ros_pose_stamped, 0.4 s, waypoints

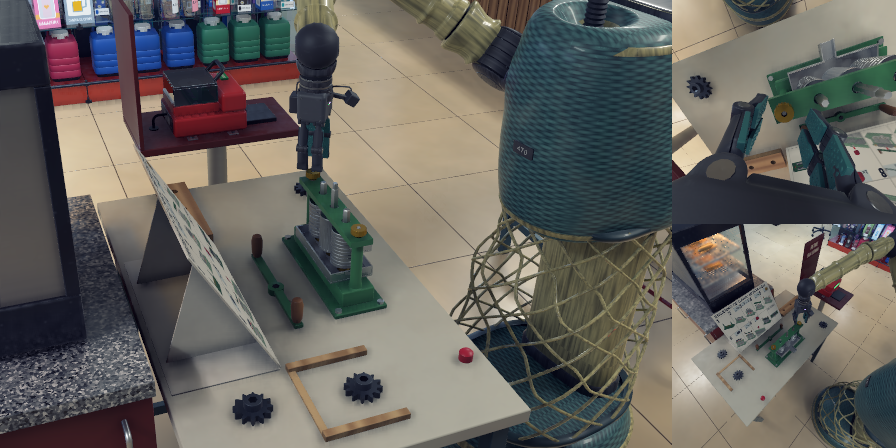R 665 -132 213, 0 -1 -100, 70 71 -1, 52. Base. Camera 1485 1158 969, -48 -71 -51, -84 54 4
pose: {position: {x: 0.6654, y: -0.1316, z: 0.2132}, orientation: {x: 0.379, y: 0.925, z: -0.003, w: 0.001}}
gripper: {position: 0.0521}
base: {forward: 0.0000, left: 0.0000, turn_left: 0.000}

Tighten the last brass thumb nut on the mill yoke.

pose: {position: {x: 0.6654, y: -0.1307, z: 0.1806}, orientation: {x: 0.379, y: 0.925, z: -0.003, w: 0.001}}
